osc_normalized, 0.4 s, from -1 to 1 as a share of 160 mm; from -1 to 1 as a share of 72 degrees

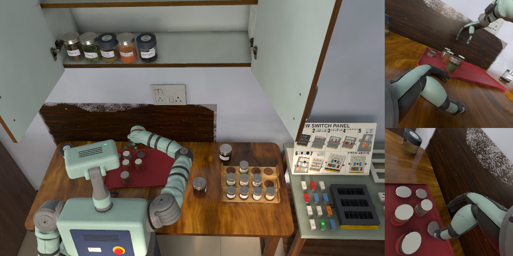R 623 20 862, -1 0 -100, 83 55 -1, 58, tips 13 4 105, 18 74 106, 4 74 105. L 347 85 748, 24 -91 -34, -97 -26 0, 66, tips 13 0 104, 18 -78 106, 3 -78 105. Base. Camera -560 -409 2267, 68 5 -73, 4 -100 -4

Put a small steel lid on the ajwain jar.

[0.125, 0.405, -0.125, -0.008, 0.002, 0.080, -0.45, 0.000, 0.000, 0.000, 0.000, 0.000, 0.000, 0.000, 0.000, 0.000, -0.001, 0.004, 0.000, 0.000, 0.000, 0.000, -0.65, 0.000, 0.000, 0.000, 0.000, 0.000, 0.000, 0.000, 0.000, 0.000, 0.000, 0.000, 0.000]
